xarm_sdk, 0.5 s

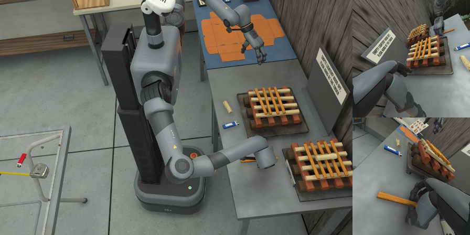R 512 -233 819, 0 0 -100, 18 98 0, 4, tips 17 32 107, 25 60 108, 6 44 75, -13 40 66. L 462 269 1004, 0 0 -100, -77 64 0, 96, tips 17 13 122, 29 -106 123, 6 -107 124, -13 -40 66. Base. Camera 350 -1026 2100, -15 61 -77, 99 14 -9
right.set_servo_cartesian([512.0, -233.0, 818.6, 179.7, 0.1, 169.6])
right.set_gripper_position(32)
right.move_thumb(17.3, 31.8, 107.1)
right.move_index(25.2, 60.2, 108.5)
right.move_middle(5.6, 43.5, 74.6)
right.move_ring(-13.1, 40.1, 66.2)
left.set_servo_cartesian([462.2, 268.8, 1003.9, 179.8, -0.1, -129.5])
left.set_gripper_position(850)
left.move_thumb(16.7, 12.6, 121.6)
left.move_index(29.1, -106.1, 123.2)
left.move_middle(5.6, -107.0, 124.5)
left.move_ring(-13.1, -39.9, 66.4)
base.move(0.0, 0.0, 0.0)

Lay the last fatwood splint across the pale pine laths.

right.set_servo_cartesian([511.9, -233.3, 825.8, 179.8, 0.1, 169.6])
right.set_gripper_position(4)
right.move_thumb(18.3, 34.6, 106.3)
right.move_index(24.9, 55.3, 106.8)
right.move_middle(5.6, 43.5, 72.6)
right.move_ring(-13.1, 40.1, 64.2)
left.set_servo_cartesian([462.2, 268.7, 1003.9, 179.8, -0.1, -129.5])
left.move_thumb(16.8, 12.7, 121.6)
left.move_index(29.5, -105.2, 123.7)
left.move_middle(5.6, -107.6, 124.4)
left.move_ring(-13.2, -40.1, 66.1)
